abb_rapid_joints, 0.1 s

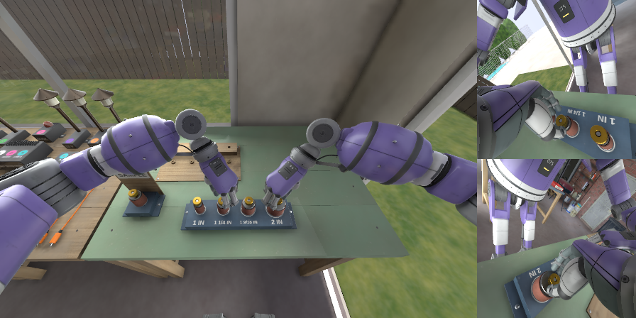R joints 84 50 -75 106 107 -75 -74, 376 -118 96, 0 1 -100, -54 84 1, 29, tips 15 25 125, 24 68 125, 7 68 125, -10 40 66. L joints 82 35 -69 101 102 -86 -74, 378 49 108, 0 0 -100, 70 71 0, 31, tips 15 -24 125, 24 -70 125, 6 -70 125, -10 -41 66. Torso joints 463. Base. Head 0 48. Camera 151 0 528, 67 0 -74, 0 -100 0
T_ROB_R: MoveAbsJ [83.6,50.3,-74.9,106.0,106.5,-75.5,-74.3], vmax, fine, tool0;
T_ROB_R: g_MoveTo 28.8;
T_ROB_R: Set_thumb [14.7,24.6,124.7];
T_ROB_R: Set_index [23.6,68.4,125.0];
T_ROB_R: Set_middle [6.6,68.3,125.0];
T_ROB_R: Set_ring [-9.9,40.4,65.9];
T_ROB_L: MoveAbsJ [82.0,34.8,-69.4,100.6,102.0,-86.1,-73.9], vmax, fine, tool0;
T_ROB_L: g_MoveTo 31.1;
T_ROB_L: Set_thumb [14.9,-23.6,124.7];
T_ROB_L: Set_index [23.7,-69.6,125.4];
T_ROB_L: Set_middle [6.2,-69.9,125.0];
T_ROB_L: Set_ring [-9.8,-40.5,65.6];
Set_torso [462.9];
Set_base [0.0,0.0,0.0];
Set_head [-0.1,48.0];

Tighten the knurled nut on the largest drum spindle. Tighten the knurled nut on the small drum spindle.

T_ROB_R: MoveAbsJ [83.9,49.0,-75.0,104.7,107.0,-77.8,-77.1], vmax, fine, tool0;
T_ROB_R: g_MoveTo 28.4;
T_ROB_R: Set_thumb [14.7,24.9,124.7];
T_ROB_R: Set_index [23.6,68.5,124.9];
T_ROB_R: Set_middle [6.6,67.8,125.1];
T_ROB_R: Set_ring [-9.9,40.3,66.1];
T_ROB_L: MoveAbsJ [82.7,37.5,-67.5,102.8,103.2,-86.0,-70.8], vmax, fine, tool0;
T_ROB_L: g_MoveTo 31.4;
T_ROB_L: Set_thumb [14.7,-23.4,124.7];
T_ROB_L: Set_index [24.5,-69.0,125.4];
T_ROB_L: Set_ring [-9.9,-40.5,65.8];
Set_base [0.1,0.0,0.0];
